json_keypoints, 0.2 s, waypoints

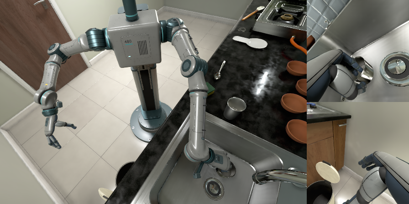R 493 -415 866, 20 40 -90, 89 -45 0, 93, tips 15 -10 122, 21 104 119, 4 105 123, -13 106 119, -29 101 98. L 701 320 780, -3 14 -99, -32 -94 -12, 24, tips 15 -28 121, 24 -67 123, 6 -67 123, -8 -31 79, -18 -32 70. Camera 821 68 1534, -58 -2 -81, 9 99 -9
{"right": {"points": [469.2, -462.8, 973.5, 443.0, -389.7, 865.9, 543.8, -441.1, 865.9], "thumb": [15.1, -10.5, 121.9], "index": [21.4, 103.7, 119.0], "middle": [4.2, 105.4, 122.7], "ring": [-12.7, 105.5, 119.3], "little": [-28.6, 101.4, 98.2]}, "left": {"points": [704.9, 302.8, 898.5, 694.3, 298.9, 777.0, 708.2, 340.3, 782.5], "thumb": [15.1, -28.0, 121.5], "index": [24.2, -67.2, 122.8], "middle": [6.4, -66.9, 123.0], "ring": [-8.4, -31.5, 78.6], "little": [-17.7, -32.4, 70.0]}}

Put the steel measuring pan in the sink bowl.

{"right": {"points": [469.3, -462.9, 973.4, 443.2, -389.8, 865.9, 543.8, -441.2, 865.9], "thumb": [15.1, -11.1, 121.6], "index": [21.3, 103.7, 119.1], "ring": [-12.7, 105.4, 118.9], "little": [-28.8, 101.3, 98.7]}, "left": {"points": [703.2, 302.3, 918.5, 692.5, 298.4, 797.0, 706.4, 339.7, 802.4], "thumb": [15.3, -28.1, 121.5], "index": [24.2, -67.3, 122.8], "ring": [-8.4, -31.4, 78.3], "little": [-17.6, -32.6, 70.5]}}
